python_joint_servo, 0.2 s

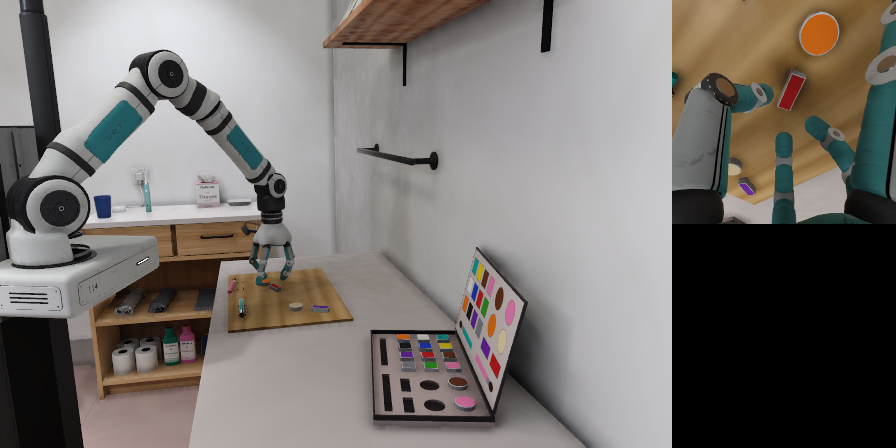R joints -55 39 99 -1 43 43, 378 455 59, 0 -1 -100, 98 21 0, 42, tips 0 -29 147, 108 -35 134, 17 24 147, -17 23 147, -112 -36 129. Torso joints 663. Base. Camera 717 -851 474, -12 97 -20, 99 12 -2
arm.servo_j([-0.963, 0.672, 1.723, -0.009, 0.746, 0.758])
arm.gripper.move(0.042)
arm.move_thumb(0.000, -0.029, 0.147)
arm.move_index(0.108, -0.035, 0.134)
arm.move_middle(0.017, 0.024, 0.147)
arm.move_ring(-0.017, 0.023, 0.147)
arm.move_little(-0.112, -0.036, 0.129)
torso.move(0.663)
base.move(0.000, 0.000, 0.000)

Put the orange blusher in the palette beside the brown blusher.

arm.servo_j([-1.032, 0.695, 1.684, 0.004, 0.761, 0.802])
arm.move_thumb(0.000, -0.028, 0.147)
arm.move_index(0.110, -0.036, 0.131)
arm.move_middle(0.017, 0.023, 0.147)
arm.move_little(-0.113, -0.036, 0.129)
